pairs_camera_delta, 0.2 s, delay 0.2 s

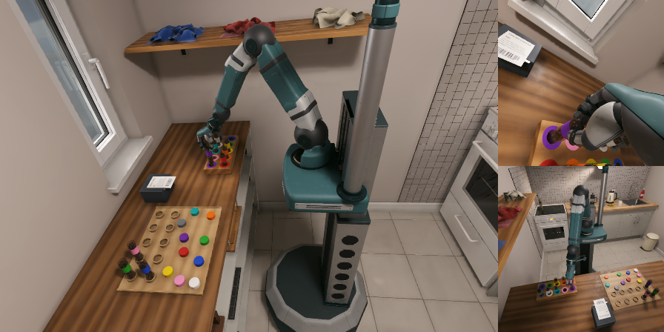R -197 -84 1304, 10 77 62, -83 -28 48, 21, tips 15 28 124, 22 64 125, 4 65 125. Base. Camera 870, -10 -78 -62

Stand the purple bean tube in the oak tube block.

position x=+0 y=+11 z=+8 grip=-15 thumb thumb_x=+1 thumb_y=+10 thumb_z=-3 index index_x=-1 index_y=-7 index_z=-2 middle middle_x=+0 middle_y=-5 middle_z=-2 | base forward=+0 left=+0 turn_left=+0.0
